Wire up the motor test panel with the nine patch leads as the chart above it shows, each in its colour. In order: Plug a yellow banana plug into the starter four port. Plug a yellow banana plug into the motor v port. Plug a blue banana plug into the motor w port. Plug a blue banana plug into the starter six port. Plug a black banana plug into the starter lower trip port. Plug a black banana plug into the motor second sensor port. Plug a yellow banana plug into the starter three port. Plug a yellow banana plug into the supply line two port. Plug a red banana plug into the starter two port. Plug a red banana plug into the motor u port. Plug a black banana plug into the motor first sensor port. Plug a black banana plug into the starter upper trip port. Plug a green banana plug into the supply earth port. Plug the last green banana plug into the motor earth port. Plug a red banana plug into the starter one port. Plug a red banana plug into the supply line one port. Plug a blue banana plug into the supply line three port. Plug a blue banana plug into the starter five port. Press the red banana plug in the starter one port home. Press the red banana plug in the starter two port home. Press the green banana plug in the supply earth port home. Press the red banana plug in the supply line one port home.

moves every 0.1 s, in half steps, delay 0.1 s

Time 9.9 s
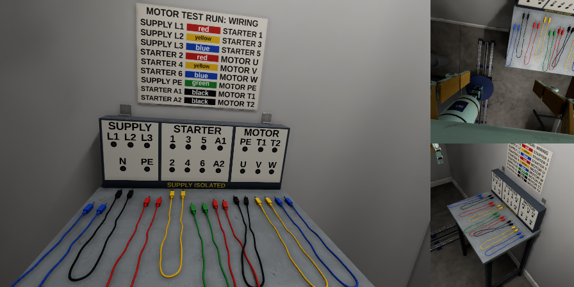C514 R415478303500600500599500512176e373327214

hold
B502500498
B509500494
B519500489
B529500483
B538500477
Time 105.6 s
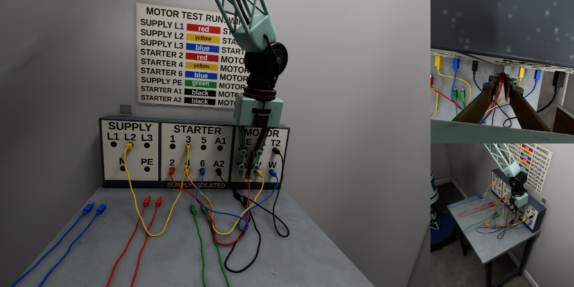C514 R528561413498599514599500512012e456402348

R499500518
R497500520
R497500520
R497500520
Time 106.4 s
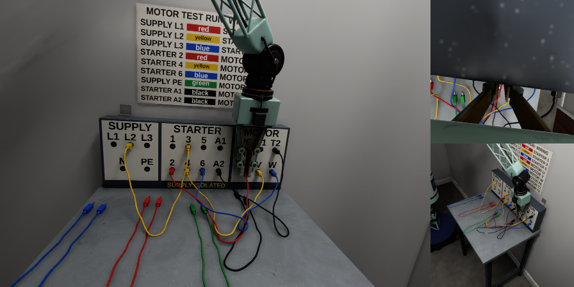C514 R528561417498599514599500512012e456403350

hold
hold
hold
R498500501
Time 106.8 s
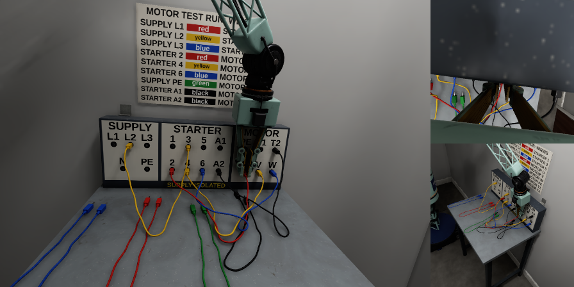C514 R528561417498599514599500512012e456403350

R499500503
R500500504
R499500507
R498500512
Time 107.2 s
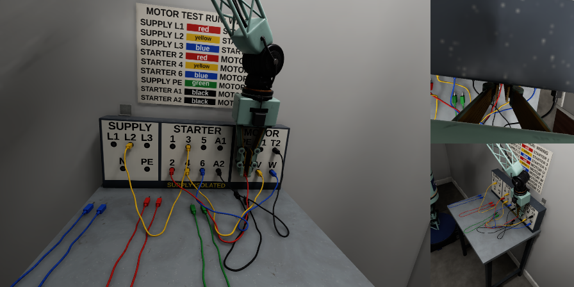C514 R528561417498599514599500512012e456403350

R498500505
R501500497
hold
R500500496
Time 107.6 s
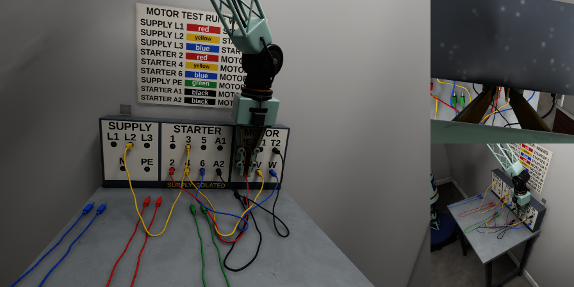C514 R528561418498599515599500512012e456403350

hold
hold
R499500498500500500510
hold
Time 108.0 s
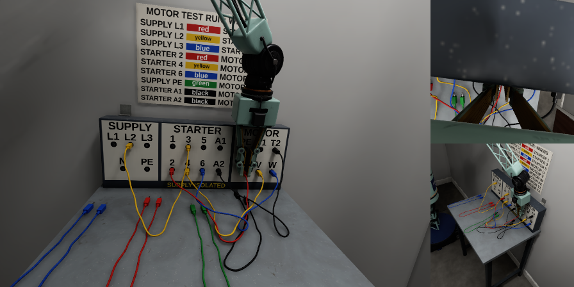C514 R528561418499599515599500512012e456403350

hold
hold
R499490498
R500474496
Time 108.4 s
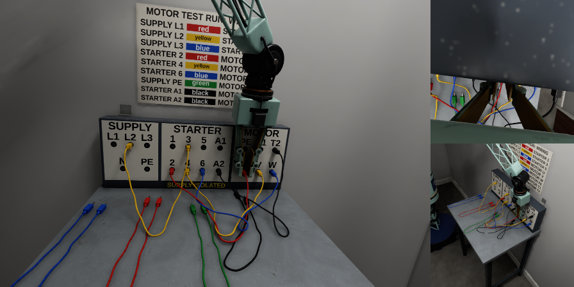C514 R528561417498599515599500512022e456402350

R498462486
R491466473
R483480453498502501478
R476496434498506501500
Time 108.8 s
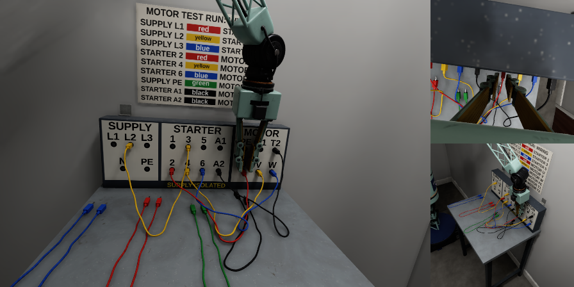C514 R527555413499599515599499512022e453395346

R478522435498506501500
R485548458
R493568483
R497578497
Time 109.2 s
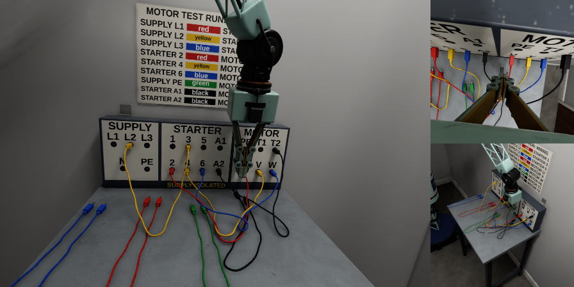C514 R523561403499599515600499509000e455395343

R505564496
R513544490
R524522484500500500521
R527508481
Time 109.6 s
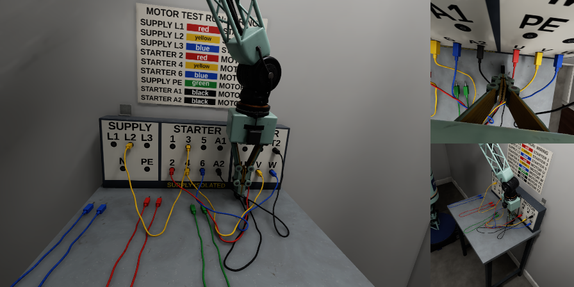C514 R524572401499599514600500509000e460402344

R526502483
R519498488
R510498494
hold
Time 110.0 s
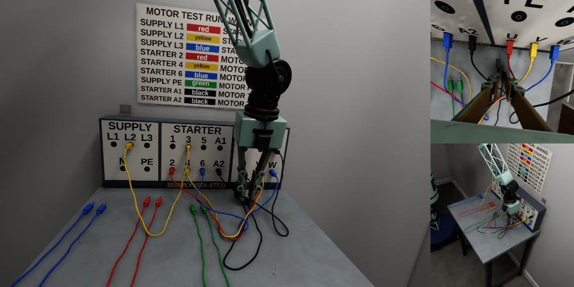C514 R529573398498599514600501509021e462404342

hold
hold
hold
R500510500
R500518500
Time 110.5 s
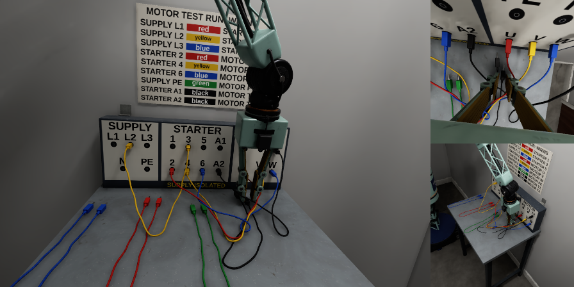C514 R529573398499599514600500509021e462404342

R500520500
R502514499
hold
hold
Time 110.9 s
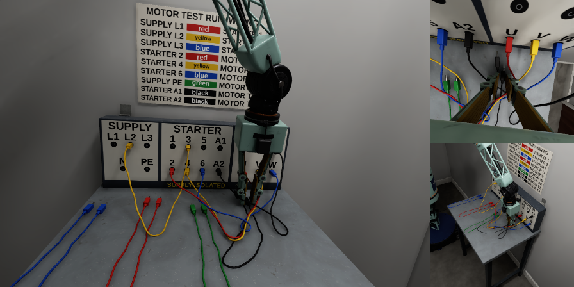C514 R529576398498599514600500509021e463406343

R500502500500500500479
R500502500
hold
hold
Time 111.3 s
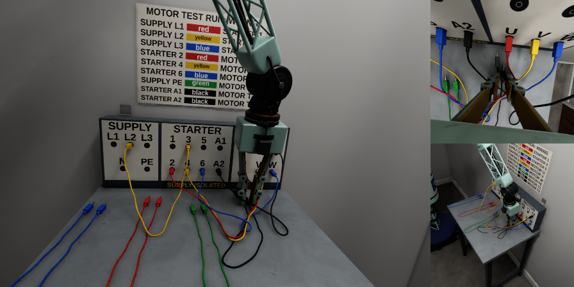C514 R529576398498599514600500509013e463406343

hold
hold
R496488502
R493478503
R479478506
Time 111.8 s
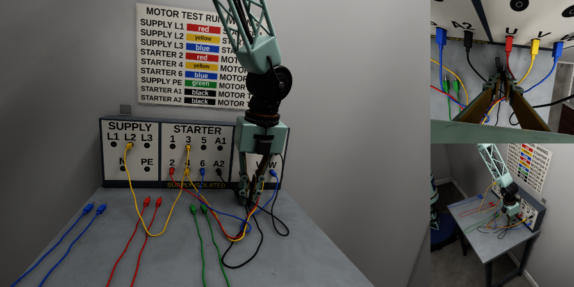C514 R529575398499599514600500509012e462404342

R469490508
R470486510
R481468506
R492442501
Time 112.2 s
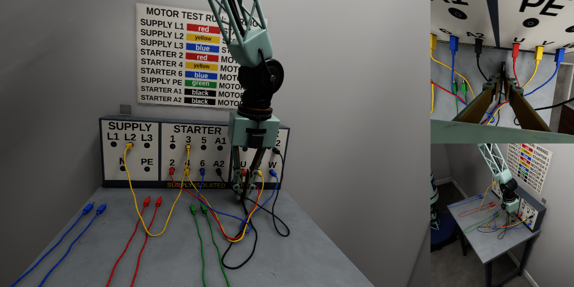C514 R523571400499599514600499509012e458399343

R501420502499498503500
R515414505
R531422511498498501500
R554434521498496501500
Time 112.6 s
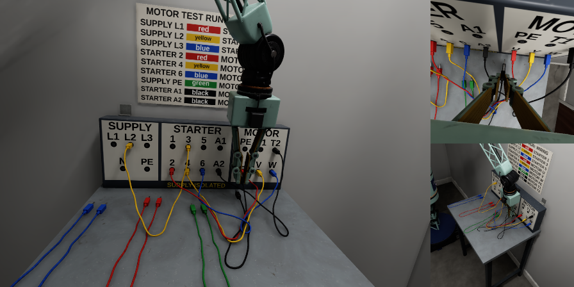C514 R524556400499599514600500509012e454391340

R572438529500496500500
R573448531
R564460530502498499500
R544472530
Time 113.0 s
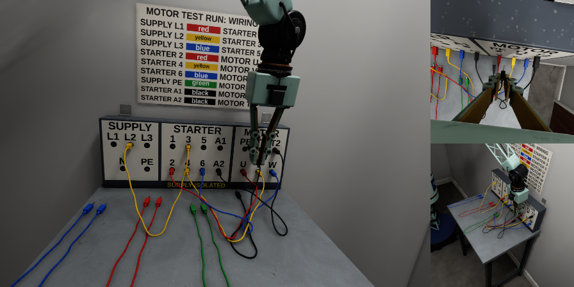C514 R537544406497599513599502512012e457396341

R525484524
R509494518
R503496512
R502498506
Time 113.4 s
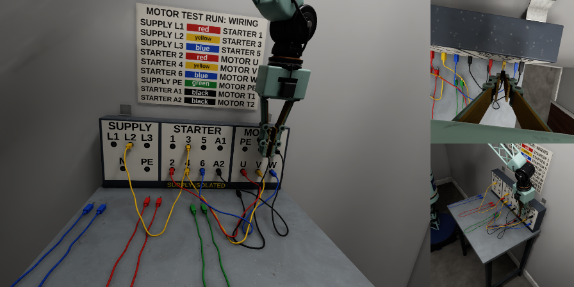C514 R542540410498599513599500512012e458398342

R501500502
hold
hold
hold
hold
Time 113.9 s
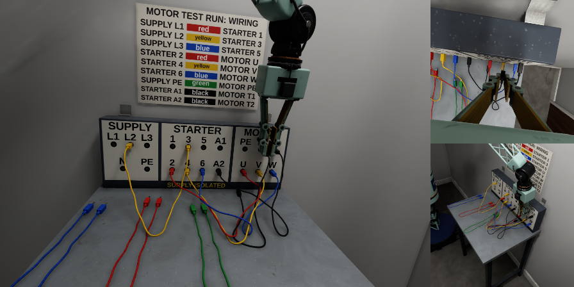C514 R542540411498599514599500512012e458398342

R499500507502500499500
R497502514
R497502519
R499500518
R499500518
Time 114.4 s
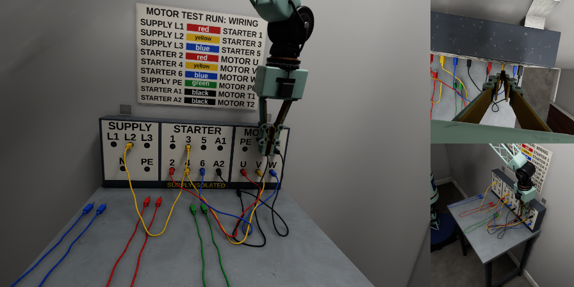C514 R542541413499599514599500512012e458399344

R498500516503500501500
R497502519
R497500520
R497500520
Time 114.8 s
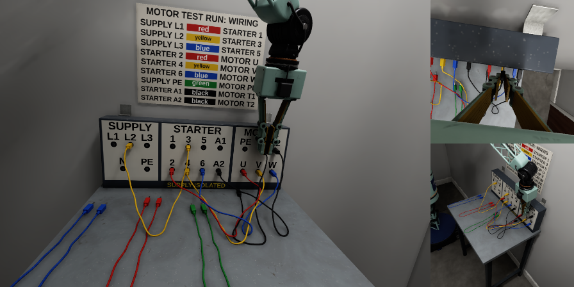C514 R542541417498599515599500512012e458401345

R499500518
R499500509
R501500502
R501500497
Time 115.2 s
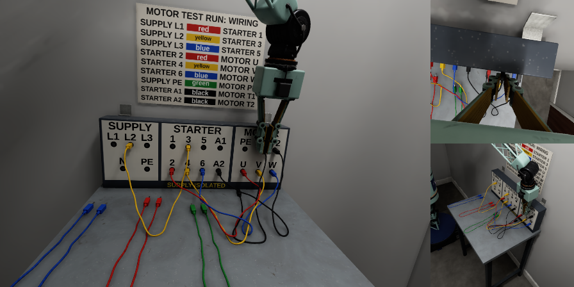C514 R541540418498599514599500512012e458401346

R499500498
hold
hold
R498500501497500499500
R498498501496500500500
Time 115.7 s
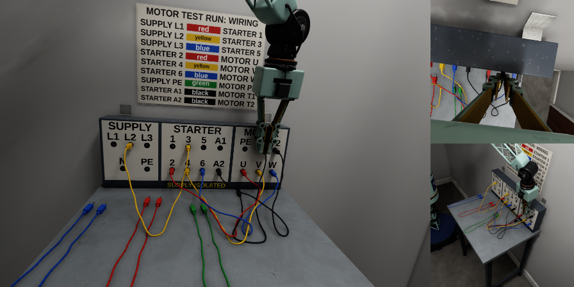C514 R541541418498599515599500512012e457401346

R499498503
R499500503
R499500507
R499500509
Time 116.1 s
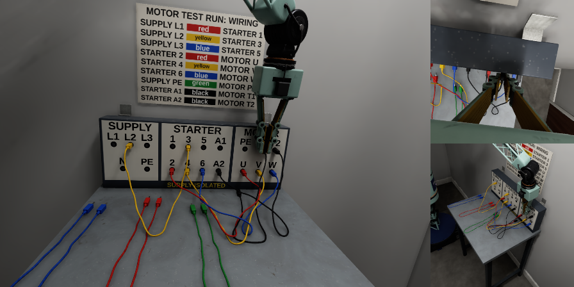C514 R541540418498599513599500512012e457402347

R500500504
R501500497
R500500496
hold
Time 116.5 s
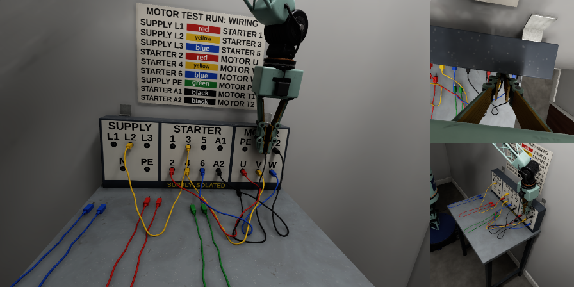C514 R541540418499599513599500512012e457401347

hold
R499500498498500501510
hold
hold
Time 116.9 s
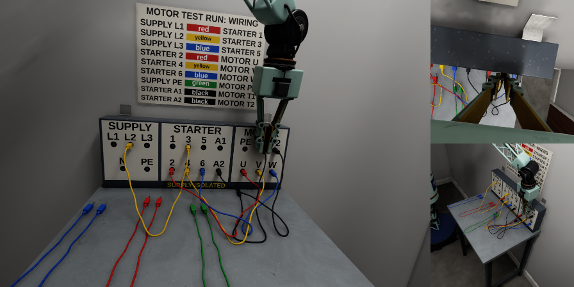C514 R541540418498599513599500512022e457401347

hold
R501492497
R500476496
R494464491
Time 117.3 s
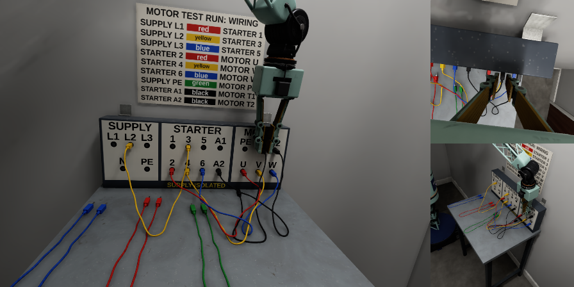C514 R541539417498599513599500512022e457400346

R485468489
R466480481496500500493
R444494469487504499500
R428510460482506499500
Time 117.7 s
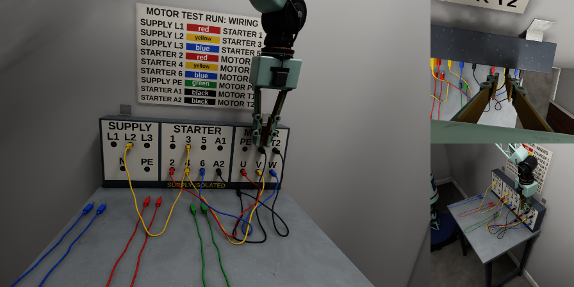C514 R535534413499600510599500511016e452392345

R425530459482506499500
R438558465485504500500
R455582475
R475598486494500502500
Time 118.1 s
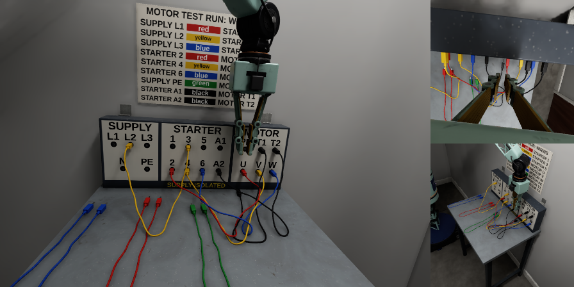C514 R522544406501600501600499508015e447389347

R489598494
R497588499
R500580500
R501568502
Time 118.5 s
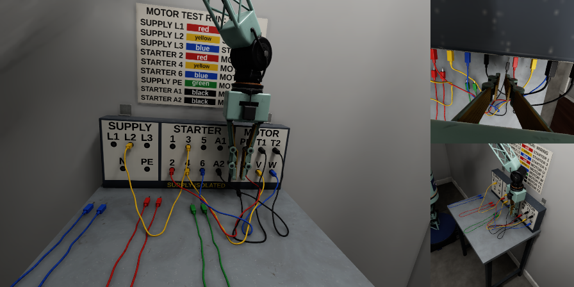C514 R521565405499600500600501508015e452400352

R500560500
R506546500
R517526500
R520508503
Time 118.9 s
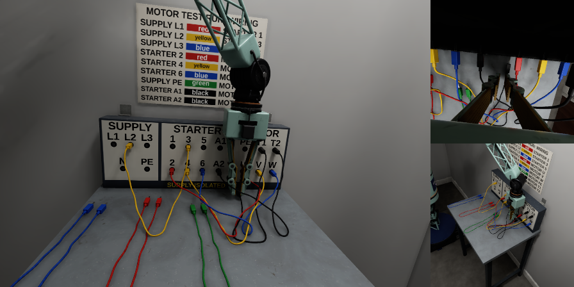C514 R522573406500600500600500508015e455406354

R518502501
hold
R504500500
hold
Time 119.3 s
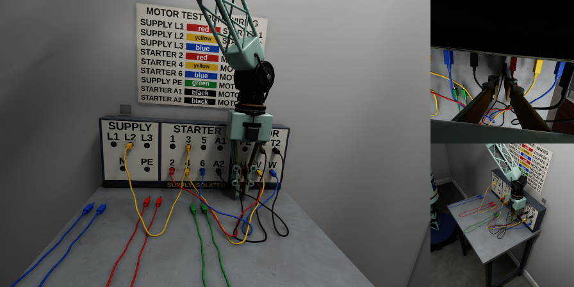C514 R524573406500600500600500508015e456408354

R502500499
hold
hold
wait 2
R487498499
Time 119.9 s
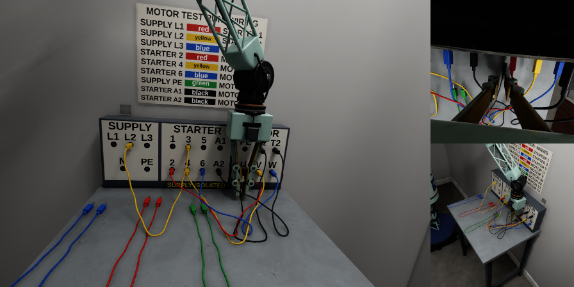C514 R524573406500600500600500508015e456408353

R475492497
R478468498
R489446500503500501485
R497432499510498503500
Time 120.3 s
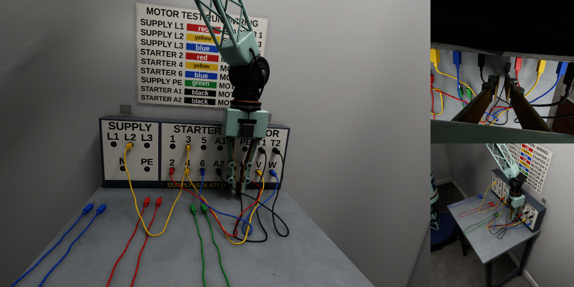C514 R521568406501600501600499508015e453401352

R499432498519496503500
R502446495526496505500
R502464495528496506500
R504502494524496505500
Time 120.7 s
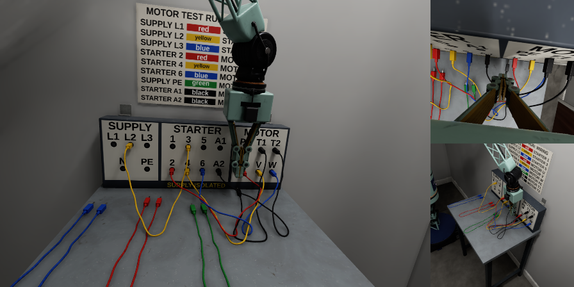C514 R521556405499599516599499511000e452391343

R504538494519496503500
R503568497
R503576497
R510562503
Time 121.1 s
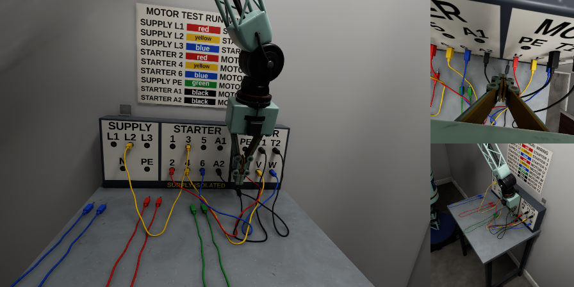C514 R522567404497597524599500513000e458397341

R518540508500500500521
R525516514
R528506515
R522502513
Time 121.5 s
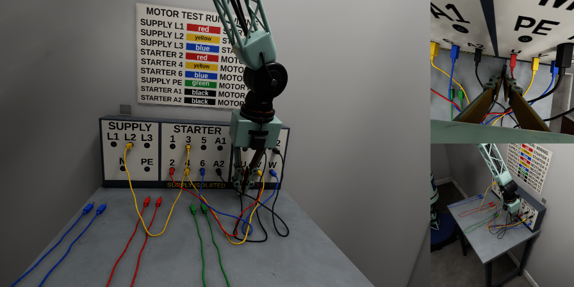C514 R527573407496597523599501513021e462404343

R514498507
R508498503
hold
hold
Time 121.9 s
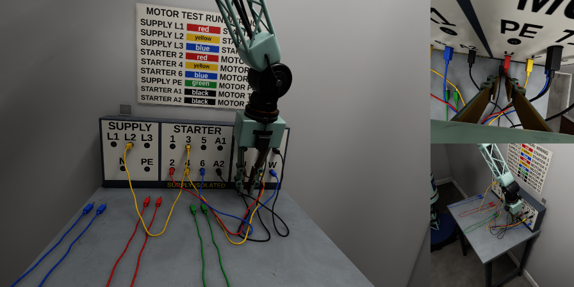C514 R528572407497597523599500513021e462405343

hold
R482500492
R468500485
R465490484
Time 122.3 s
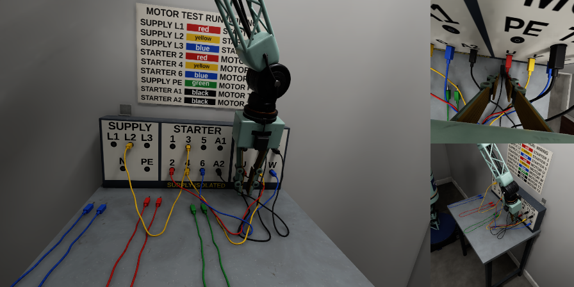C514 R525573406497597524599500513021e461403343

R476476488500500500491
R484454493
R494432496496500502500
R503428497485502500500
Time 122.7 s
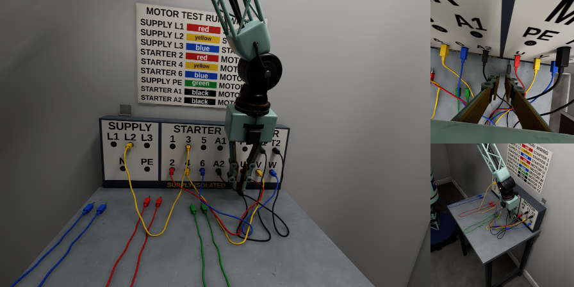C514 R521564404498597524599499512012e457394340

R508442493472504500500
R514474486470504499500
R520506479473502498500
R517544482482502499500
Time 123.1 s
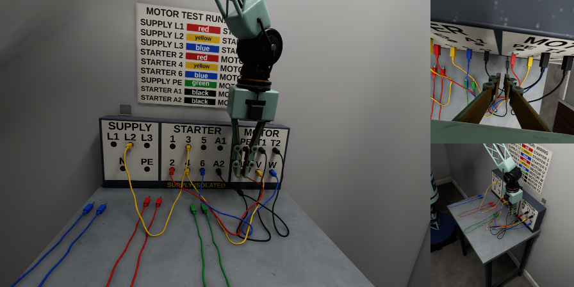C514 R524558401499600506599500510012e453393344

R509570490
R504576494
R504564498
R512540502
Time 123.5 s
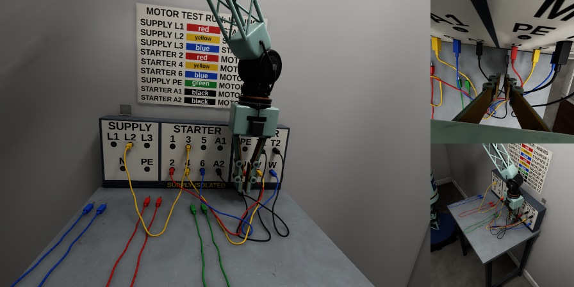C514 R525570400499600503600501510012e458403348

R520522503501500497500
R520504501
R513502501
R507502501
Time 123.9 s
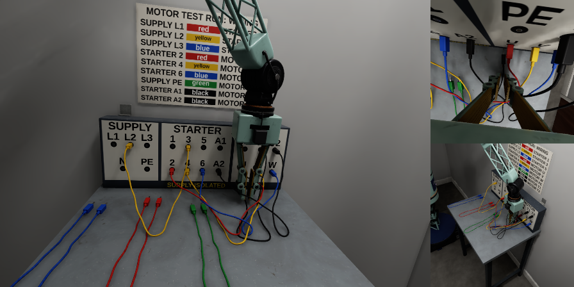C514 R528573400499600503600500510012e460407348

hold
hold
R500498500
hold
